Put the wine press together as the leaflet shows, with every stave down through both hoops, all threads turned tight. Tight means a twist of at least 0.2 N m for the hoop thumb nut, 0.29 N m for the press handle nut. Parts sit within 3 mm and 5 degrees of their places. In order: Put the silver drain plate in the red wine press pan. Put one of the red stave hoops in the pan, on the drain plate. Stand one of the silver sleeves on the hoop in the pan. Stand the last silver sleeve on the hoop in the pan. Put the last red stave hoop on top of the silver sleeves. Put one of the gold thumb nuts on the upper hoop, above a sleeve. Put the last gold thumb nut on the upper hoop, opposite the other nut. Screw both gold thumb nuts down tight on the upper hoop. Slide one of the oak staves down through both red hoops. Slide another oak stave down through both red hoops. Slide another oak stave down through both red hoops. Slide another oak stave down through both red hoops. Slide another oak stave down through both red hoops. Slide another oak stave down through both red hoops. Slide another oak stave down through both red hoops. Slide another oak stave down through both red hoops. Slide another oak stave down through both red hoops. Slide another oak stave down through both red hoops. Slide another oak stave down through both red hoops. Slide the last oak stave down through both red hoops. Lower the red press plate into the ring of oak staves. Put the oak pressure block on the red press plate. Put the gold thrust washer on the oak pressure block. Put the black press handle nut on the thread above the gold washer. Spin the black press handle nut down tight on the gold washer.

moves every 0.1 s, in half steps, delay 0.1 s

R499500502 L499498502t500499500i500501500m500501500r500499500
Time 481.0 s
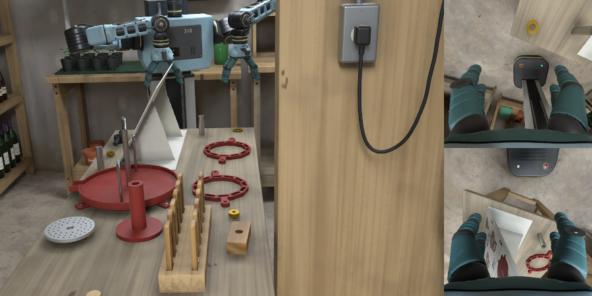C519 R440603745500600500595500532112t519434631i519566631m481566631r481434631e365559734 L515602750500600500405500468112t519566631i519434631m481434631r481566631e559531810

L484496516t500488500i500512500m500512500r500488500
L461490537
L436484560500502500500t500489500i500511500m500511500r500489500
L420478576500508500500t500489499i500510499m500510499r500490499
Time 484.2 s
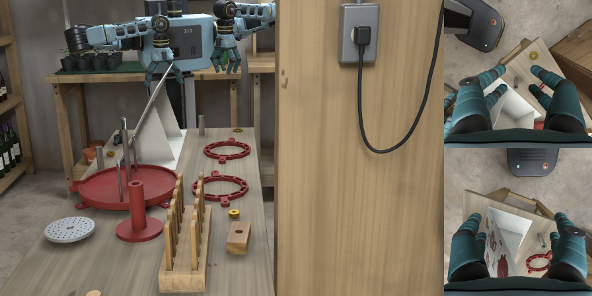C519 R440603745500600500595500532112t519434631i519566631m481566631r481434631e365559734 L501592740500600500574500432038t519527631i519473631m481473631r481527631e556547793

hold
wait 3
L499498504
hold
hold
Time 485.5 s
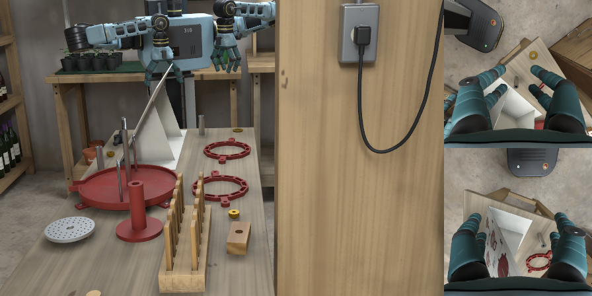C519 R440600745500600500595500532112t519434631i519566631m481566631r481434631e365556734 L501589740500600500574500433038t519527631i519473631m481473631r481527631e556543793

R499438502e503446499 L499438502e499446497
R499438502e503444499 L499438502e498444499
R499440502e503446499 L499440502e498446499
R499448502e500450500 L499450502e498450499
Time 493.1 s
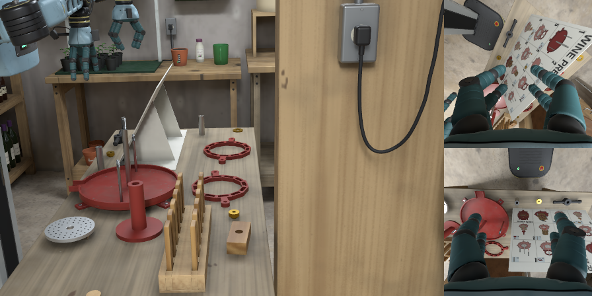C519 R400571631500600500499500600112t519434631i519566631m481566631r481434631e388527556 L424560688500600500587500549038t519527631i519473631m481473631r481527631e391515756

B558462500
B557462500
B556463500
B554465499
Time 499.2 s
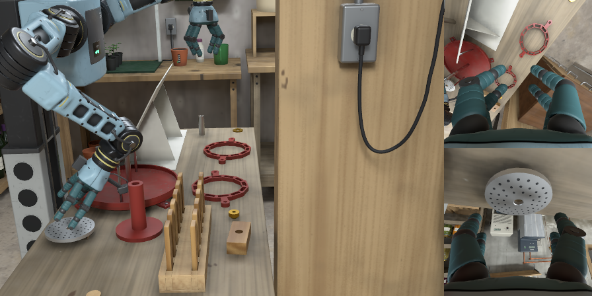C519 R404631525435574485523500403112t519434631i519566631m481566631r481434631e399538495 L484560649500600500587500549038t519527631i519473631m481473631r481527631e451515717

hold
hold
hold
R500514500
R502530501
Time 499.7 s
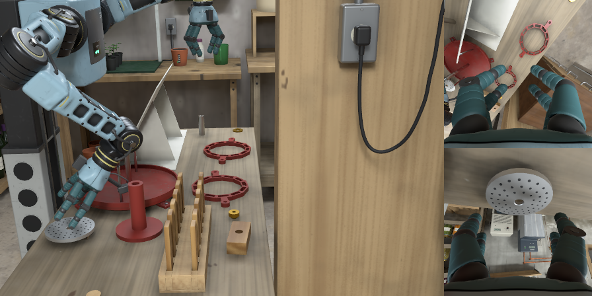C519 R404631525435574485523500403112t519434631i519566631m481566631r481434631e399538495 L484559649500600500587500549038t519527631i519473631m481473631r481527631e451515717

R504540501
R502540501
R496534499
R486524497
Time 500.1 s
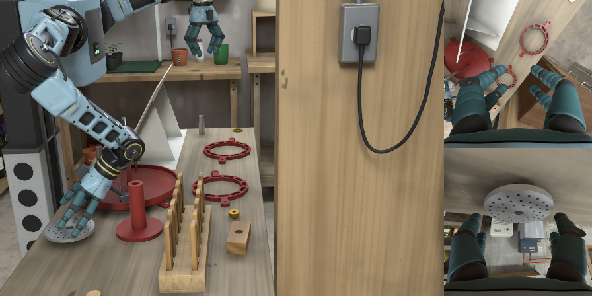C519 R405638525435574485523500403112t519434631i519566631m481566631r481434631e405542496 L484560649500600500587500549038t519527631i519473631m481473631r481527631e451515717

R480514497
R480506497
hold
hold
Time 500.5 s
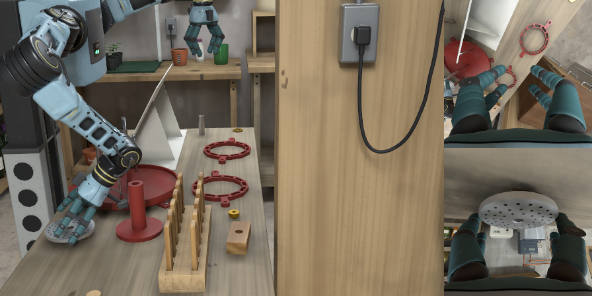C519 R402641524435574485523500403112t519434631i519566631m481566631r481434631e404542496 L484559649500600500587500549038t519527631i519473631m481473631r481527631e451515717

hold
Rt500505500i500495500m500495500r500505500
hold
Rt500503500i500499500
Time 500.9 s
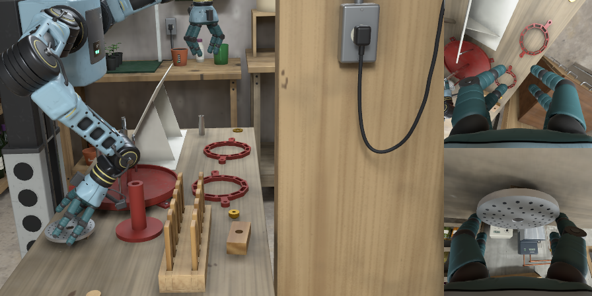C519 R402641524435574485523500403112t519436631i519565631m481563631r481437631e404542496 L484560649500600500587500549038t519527631i519473631m481473631r481527631e451515717

Rt500499501m500496500r500504500
Rt500499501i500500501m500496500r500504500
Rm500496500r500504500
Rm500496500r500504500
Rm500496500r500504500
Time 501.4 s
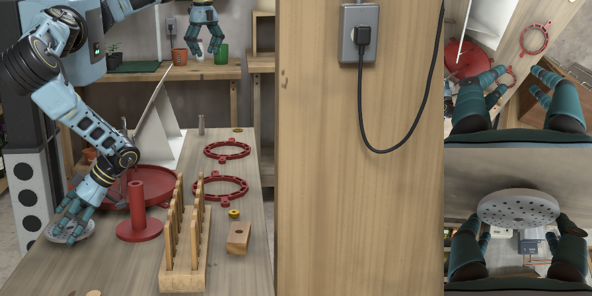C519 R402640524435574485523500403112t519435631i519566631m481556631r481444631e404542496 L484559649500600500587500549038t519527631i519473631m481473631r481527631e451515717

Rm500496500r500504500
Rm500496500r500504500
Rm500496500r500504500
Rm500496500r500504500
Rm500496500r500504500
Rm500496500r500504500
Rm500496500r500504500
Rm500496500r500504500
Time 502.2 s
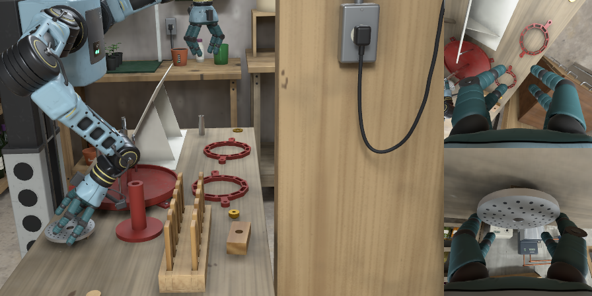C519 R402640524435574485523500403112t519435631i519566631m481547631r481453631e404542496 L484559649500600500587500549038t519527631i519473631m481473631r481527631e451515717

Rm500496500r500504500
Rm500496500r500504500
Rm500496500r500504500
Rm500496500r500504500
Rm500496500r500504500
Rm500496500r500504500
Rm500496500r500504500
Rm500495500r500505500
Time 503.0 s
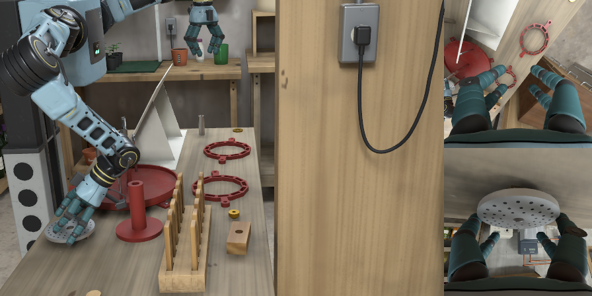C519 R402640524435574485523500403112t519435631i519566631m481540631r481460631e404542496 L484559649500600500587500549038t519527631i519473631m481473631r481527631e451515717

hold
Rm500495500r500505500
Rm500495500r500505500
Rm500495500r500505500
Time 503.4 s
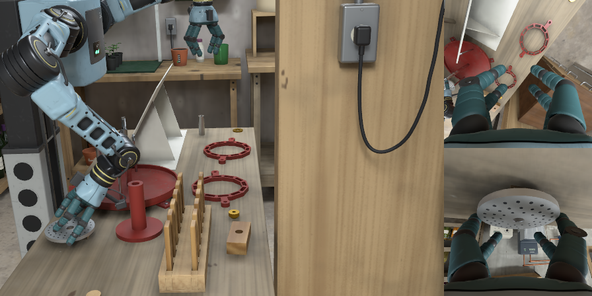C519 R402640524435574485523500403112t519435631i519566631m481535631r481465631e404542496 L484559649500600500587500549038t519527631i519473631m481473631r481527631e451515717

Rm500495500r500505500
Rm500495500r500505500
Rm500495500r500505500
Rm500495500r500506500
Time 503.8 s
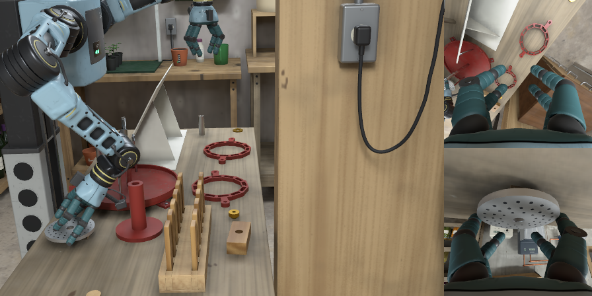C519 R402640524435574485523500403112t519435631i519566631m481530631r481470631e404542496 L484559649500600500587500549038t519527631i519473631m481473631r481527631e451515717

Rm500494500r500506500
Rm500494500r500506500
Rm500494500r500506500
Rm500494500r500506500
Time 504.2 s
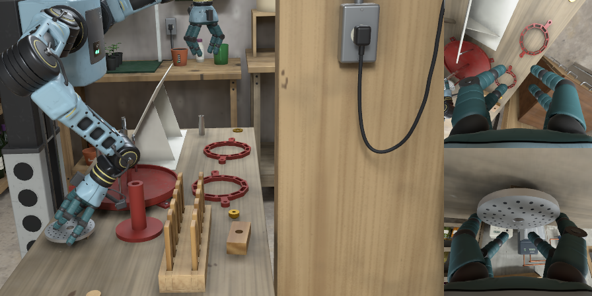C519 R402640524435574485523500403112t519435631i519566631m481524631r481477631e404542496 L484559649500600500587500549038t519527631i519473631m481473631r481527631e451515717

Rm500494500r500506500
Rm500494500r500506500
Rm500494500r500506500
Rm500494500r500506500
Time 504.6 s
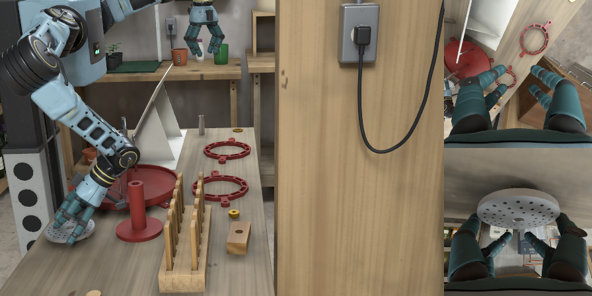C519 R402640524435574485523500403112t519435631i519566631m481517631r481483631e404542496 L484559649500600500587500549038t519527631i519473631m481473631r481527631e451515717

Rm500494500r500506500
Rm500494500r500506500
Rm500494500r500506500
Rm500494500r500506500
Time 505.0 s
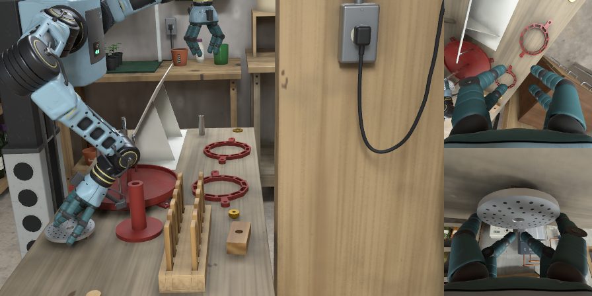C519 R402640524435574485523500403112t519435631i519566631m481510631r481490632e404542496 L484559649500600500587500549038t519527631i519473631m481473631r481527631e451515717

Rm500494500r500506500
Rt500503501i500493502m500495497r500505497
Rt500510503i500483505m500488493r500512493
Rt500516504i500473506m500481488r500519488
Rt500517504i500472505m500480488r500520488
Rt500517504
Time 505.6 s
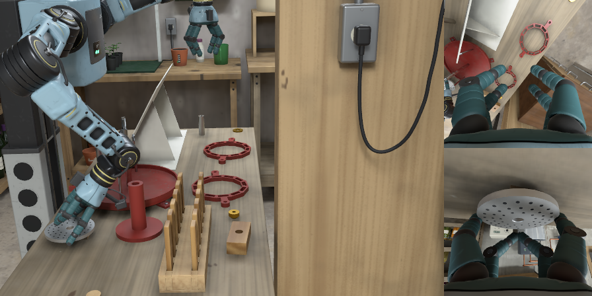C519 R402640524435574485523500403110t519437632i519563632m481505630r481495630e404542496 L484559649500600500587500549038t519527631i519473631m481473631r481527631e451515717

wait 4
R496500501
hold
hold
R496500501
hold
hold
R499482504
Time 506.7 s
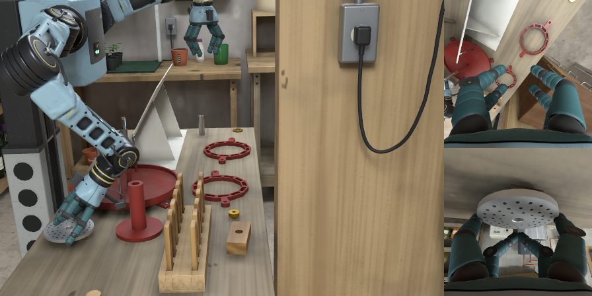C519 R402640524435574485523500403110t519437632i519563632m481505630r481495630e404542496 L484560649500600500587500549038t519527631i519473631m481473631r481527631e451515717

R504464508500498500500
R519442517500494500500
R537428528500490500500
R552416539499484502500
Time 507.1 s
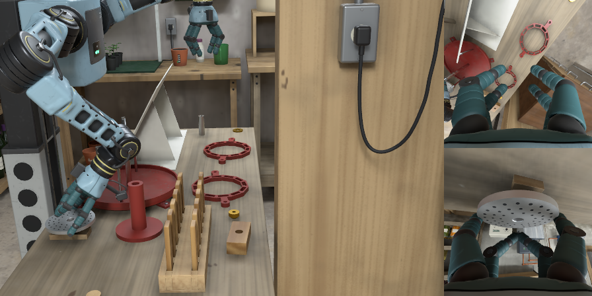C519 R405632526436575483526500403110t519437632i519563632m481505630r481495630e401539495 L484559648500600500587500549038t519527631i519473631m481473631r481527631e451515717

R561412545499482502500
R570412548499478502500
R577418546499476502500
R588428544499476502500e586506515
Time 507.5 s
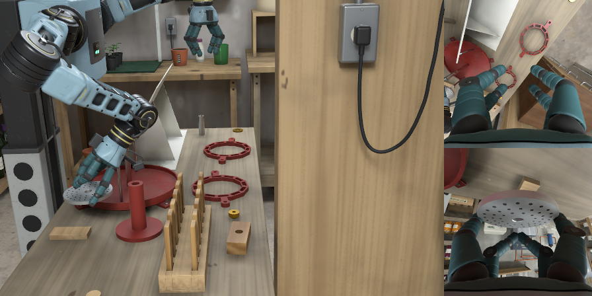C519 R417617534438575475538500408110t519437632i519563632m481505630r481495630e407540496 L484560649500600500587500549038t519527631i519473631m481473631r481527631e451515717

R599442539499476502500e600502524
R609458534498474499500
R613470534498474499500
R614480538500476500500
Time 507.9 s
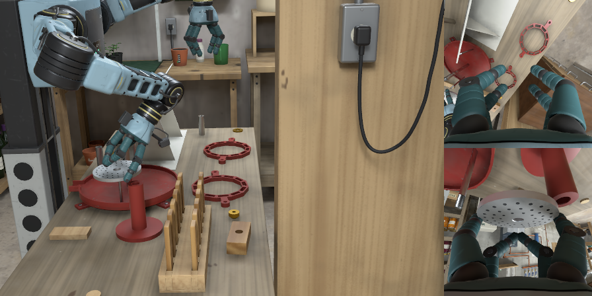C519 R436609540443574465552500415110t519437632i519563632m481505630r481495630e425541501 L484560649500600500587500549038t519527631i519473631m481473631r481527631e451515717

R611484546500478500500e604492560
R602486559501482498500e608472574
R592484575501484498500e607456587
R576484591501490498500e598458594
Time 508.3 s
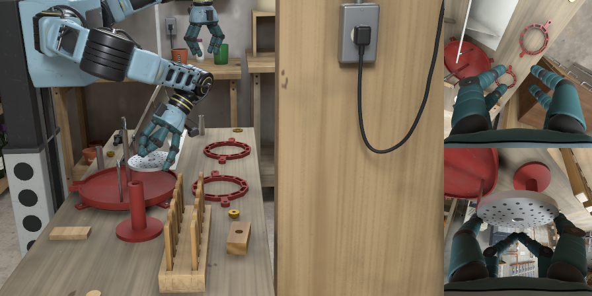C519 R455606549447574459562501421110t519437632i519563632m481505630r481495630e444537513 L484559648500600500587500549038t519527631i519473631m481473631r481527631e451515717

R563486603e584470599
R553488610e571486599
R546494611e561488604
R537506600e550496598
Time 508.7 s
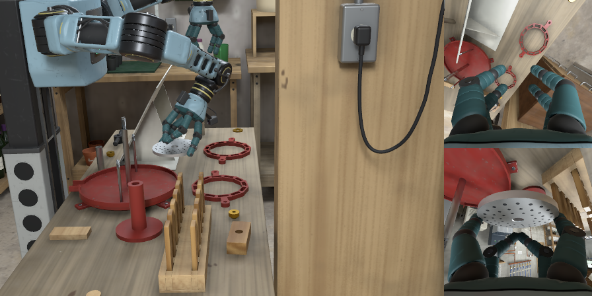C519 R466604568448574457564500423110t519437632i519563632m481505630r481495630e458533531 L484560649500600500587500549038t519527631i519473631m481473631r481527631e451515717

R529514580e536502585
R516514550
hold
hold
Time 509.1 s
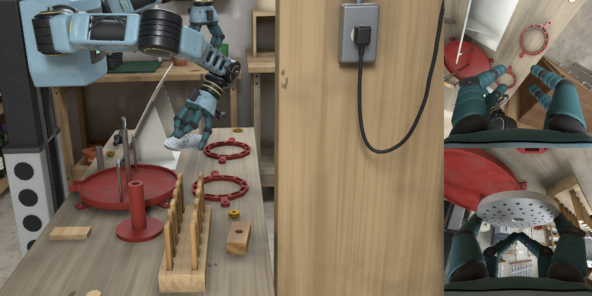C519 R470606579448574457564500423110t519437632i519563632m481505630r481495630e463534543 L484560649500600500587500549038t519527631i519473631m481473631r481527631e451515717

hold
hold
hold
hold
hold
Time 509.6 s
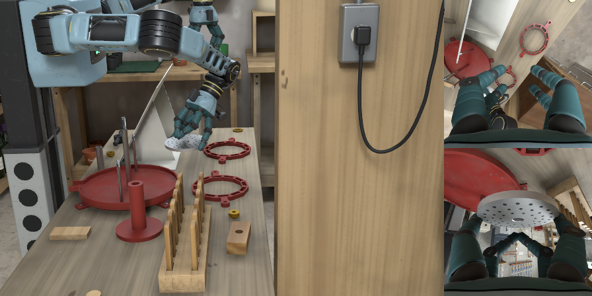C519 R470606579448574458564500423110t519437632i519563632m481505630r481495630e463534542 L484560649500600500587500549038t519527631i519473631m481473631r481527631e451515717

R499498497
Rt499517503i501474504
hold
hold
hold
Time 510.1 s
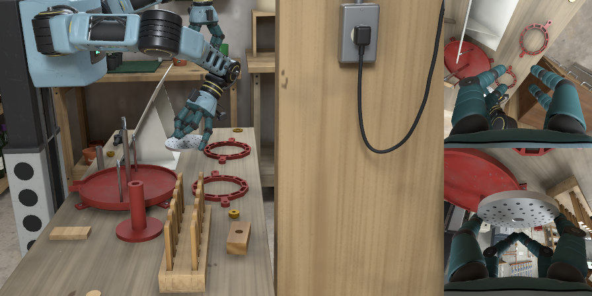C519 R470606578448574458564500423110t518438632i519564631m481505630r481495630e463534542 L484560649500600500587500549038t519527631i519473631m481473631r481527631e451515717

B499501500
B493507498
B482517494
B472527490
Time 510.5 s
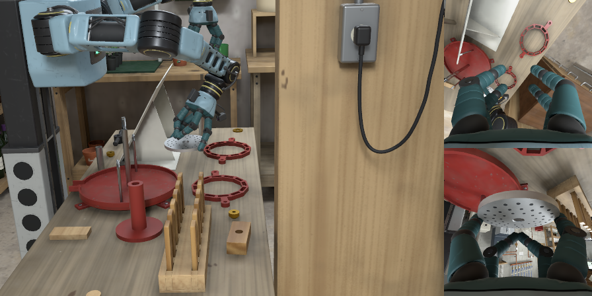C519 R468607580447574459563501422110t518438632i519564631m481505630r481495630e458534544 L482560650500600500587500548038t519527631i519473631m481473631r481527631e449515720

B467532488
B468530489
B475523492
B487512496
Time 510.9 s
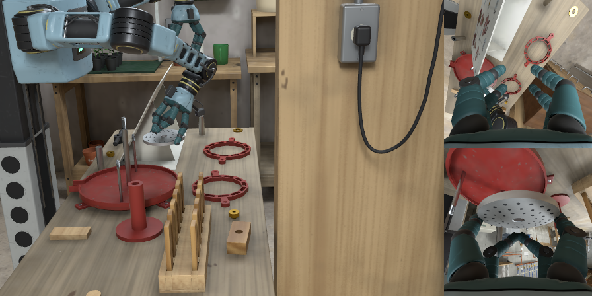C519 R451606592447574459561500420110t518438632i519564631m481505630r481495630e443534554 L467559662501600499589500546038t519527631i519473631m481473631r481527631e439515730

hold
R508504490
hold
hold
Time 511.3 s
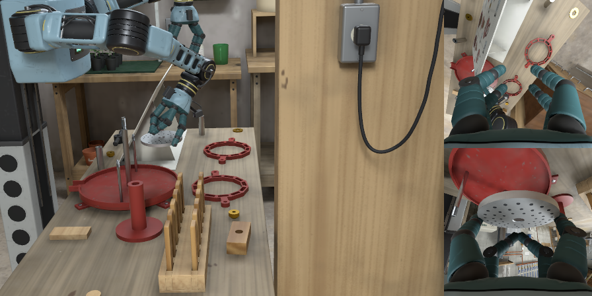C519 R453607590446574460560501420110t518438632i519564631m481505630r481495630e442534555 L470560660500600500589500546038t519527631i519473631m481473631r481527631e438515730

hold
hold
hold
hold
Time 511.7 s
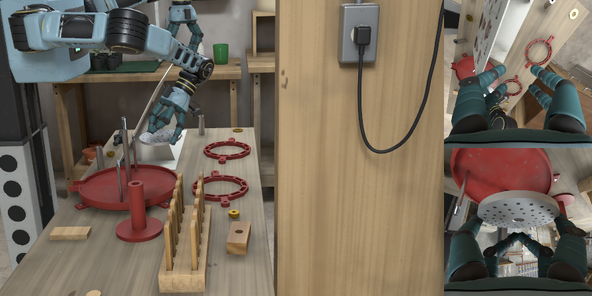C519 R451606591447574460560500420110t518438632i519564631m481505630r481495630e442534555 L468559661500600500589500546038t519527631i519473631m481473631r481527631e438515731

hold
hold
hold
R492474499500508500500
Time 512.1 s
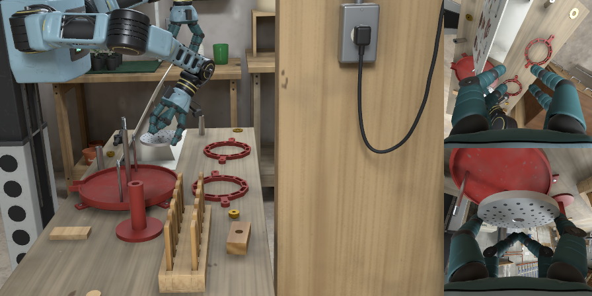C519 R452607591446574460560500420110t518438632i519564631m481505630r481495630e442534555 L468560661500600500589500546038t519527631i519473631m481473631r481527631e438515731

R488450498500518500500
R480424495500530500500
R474412495500538500500
R468408495500542500500
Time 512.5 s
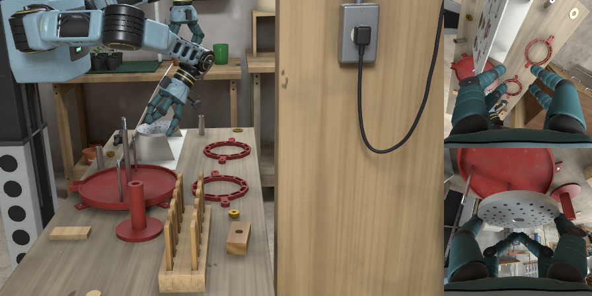C519 R449596591441575469548500412110t518438632i519564631m481505630r481495630e439529549 L468560661500600500589500546038t519527631i519473631m481473631r481527631e438515731

R462412493499544502500
R450424491499544502500e459468443
R438440489499546502500e449474435
R421466485499546502500
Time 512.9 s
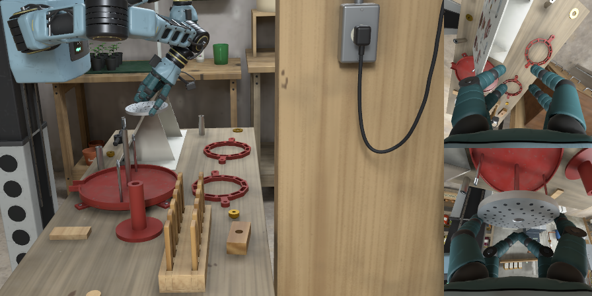C519 R441582589435575485522500403110t518438632i519564631m481505630r481495630e432523538 L468560661500600500589500546038t519527631i519473631m481473631r481527631e438515731

R409492481499544502500
R421520483499536502500
R445538489499526502500
R472534496
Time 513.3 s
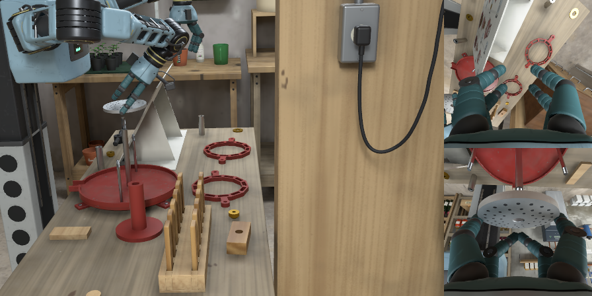C519 R427584587434575500500500400110t518438632i519564631m481505630r481495630e421525526 L468559660500600500589500546038t519527631i519473631m481473631r481527631e438515731

R489518500499506502500
hold
hold
hold
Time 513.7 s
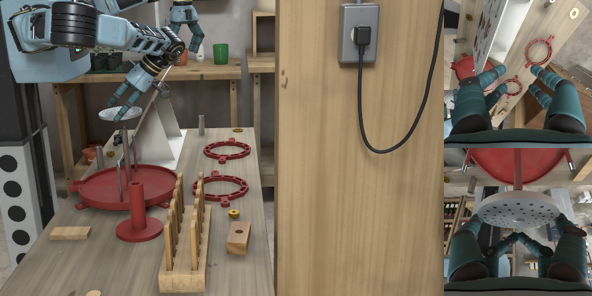C519 R426586587433574502497500400110t518438632i519564631m481505630r481495630e420526525 L468560661500600500589500546038t519527631i519473631m481473631r481527631e438515731

hold
hold
hold
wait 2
R502518501501500504500t501517504i499474505
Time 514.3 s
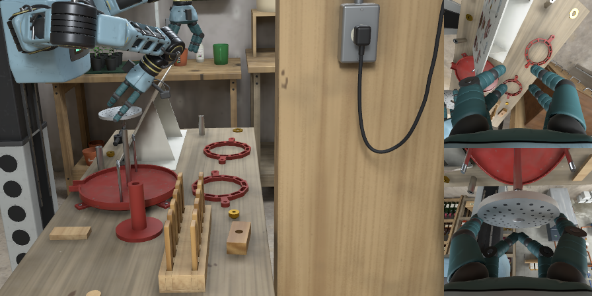C519 R426586587433574502497500400110t518438632i519564631m481505630r481495630e420526525 L468560661500600500589500546038t519527631i519473631m481473631r481527631e438515731

R506536502502500507500
R506540502
R502534501
R496528501500500500500
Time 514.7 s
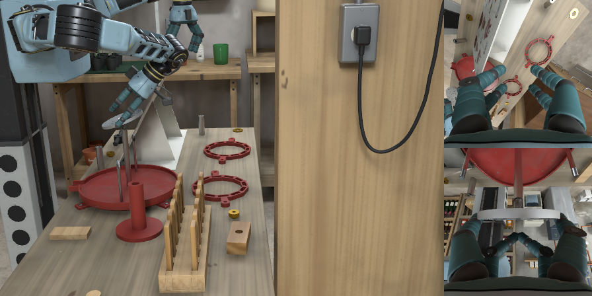C519 R427592587430572502497501400109t519439632i519564631m481505630r481495630e422529527 L468560661500600500589500546038t519527631i519473631m481473631r481527631e438515731

R496522501
R496514501
hold
hold
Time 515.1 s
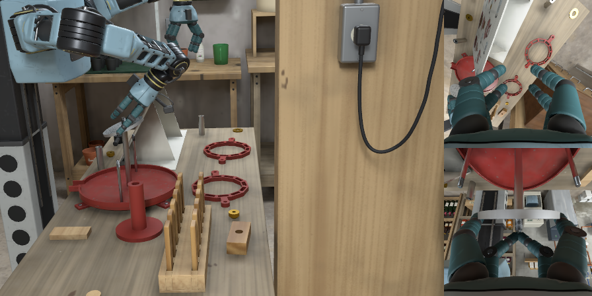C519 R427596587430572502497501400109t520439632i519564631m481505630r481495630e423530527 L468560661500600500589500546038t519527631i519473631m481473631r481527631e438515731

hold
R496490501
R496482501
hold
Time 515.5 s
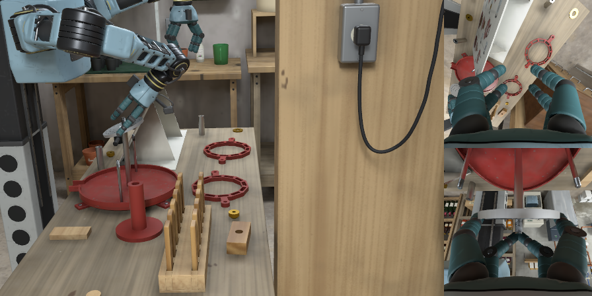C519 R427595587430572502497501400109t520439632i519564631m481505630r481495630e422530527 L468560661500600500589500546038t519527631i519473631m481473631r481527631e438515731

R498490499
hold
hold
R496498501
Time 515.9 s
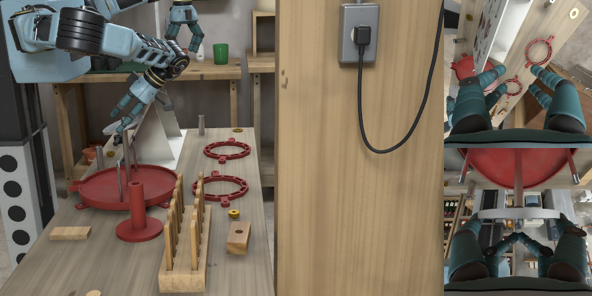C519 R427594587430572503497501400109t520439632i519564631m481505630r481495630e422530527 L468560661500600500589500546038t519527631i519473631m481473631r481527631e438515731

R496500501
R497516501499500502500e507500505
R498532499e513508511
R498538499499500502500e513512511
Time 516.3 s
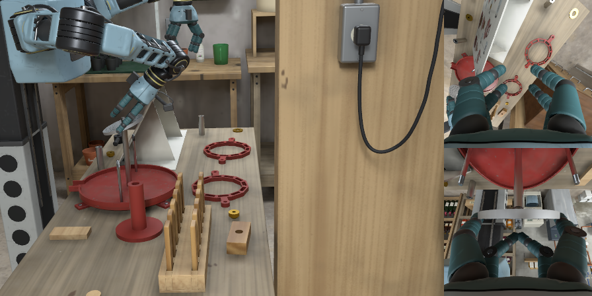C519 R427595587430571502497501400109t520439632i519564631m481505630r481495630e423530528 L468559661500600500589500546038t519527631i519473631m481473631r481527631e438514731

R498532499e511512510
R496528499
R494524500
R494516500
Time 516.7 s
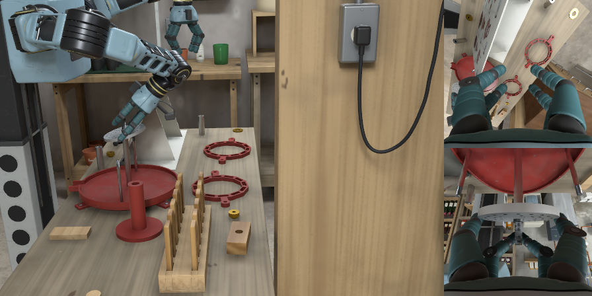C519 R428601587429571502497500400109t519438632i519564632m481505630r481495630e425532529 L469560661500600500589500546038t519527631i519473631m481473631r481527631e438515731

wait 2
Rt499516503i501474504
Ri501474504
Ri501474504
R494494500i502474505
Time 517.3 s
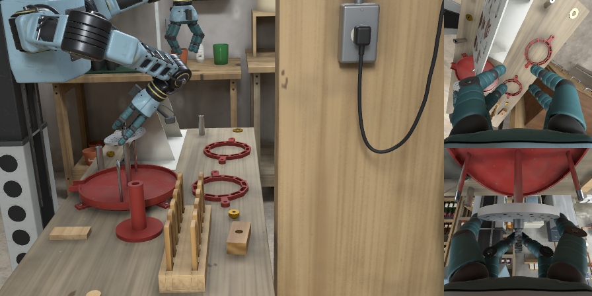C519 R428602587430571502497500400109t519438632i519563631m481505630r481495630e425532529 L468560661500600500589500546038t519527631i519473631m481473631r481527631e438515731

R494488500i502474505
R496488501i502475505
Ri502475505
Ri502475505
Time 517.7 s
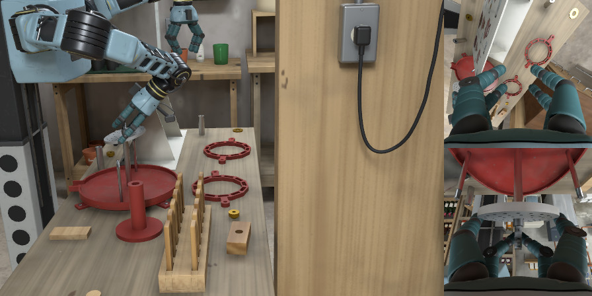C519 R428601587430571502497500400109t519438632i519563631m481505630r481495630e424532529 L468560661500600500589500546038t519527631i519473631m481473631r481527631e438515731

Ri502475505
Ri502474505
Ri502474505
R494502500499500497500i502475505
R492506499i502475504
R492510499499500497500i502475504
R492512499t499517504i502475504
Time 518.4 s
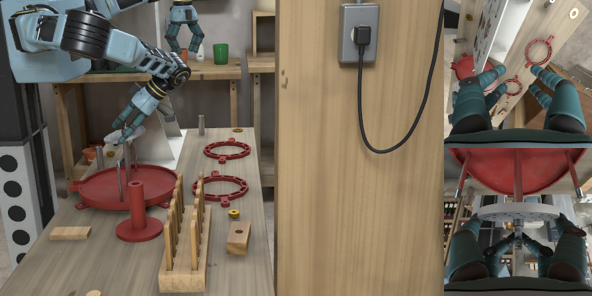C519 R428602587430572502497500400109t519438632i519563632m481505630r481495630e424532528 L468560661500600500589500546038t519527631i519473631m481473631r481527631e438515731

R494510500i502475505
Ri502475505
Ri502475505
Ri502475505
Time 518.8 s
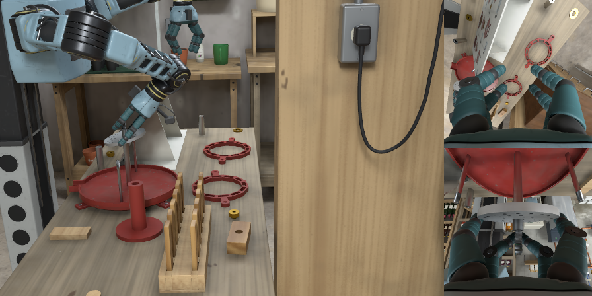C519 R428603587431572502497500400109t519438632i519564631m481505630r481495630e424532529 L468560661500600500589500546038t519527631i519473631m481473631r481527631e438515731

Ri502475505
Ri502474505
R492492499i502474505
R492484499i502474505
Ri502475505
R494490500i503475505
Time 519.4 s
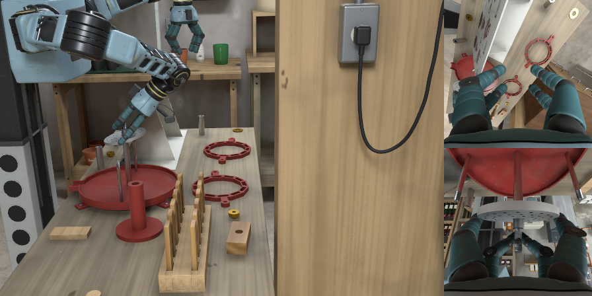C519 R428602587431572502497500400109t519438632i519563632m481505630r481495630e424532528 L469560661500600500589500546038t519527631i519473631m481473631r481527631e438515731

Ri503475505
Ri503475504
Ri503475504
Ri503475504
R492506499i503475504
R492514499497500501500i503476504
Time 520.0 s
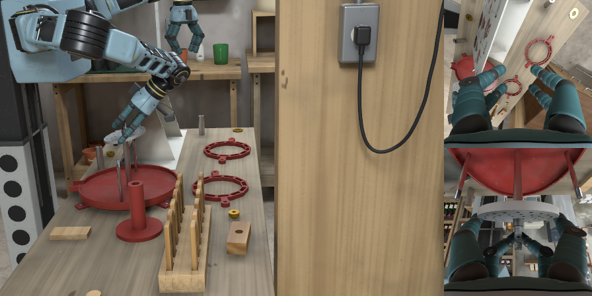C519 R428601587431572502497500400109t519438632i519563632m481505630r481495630e424532528 L468560661500600500589500546038t519527631i519473631m481473631r481527631e438515731

R492522499i503475504
R492524499i503475505
R492518499i503475505
Ri503475505
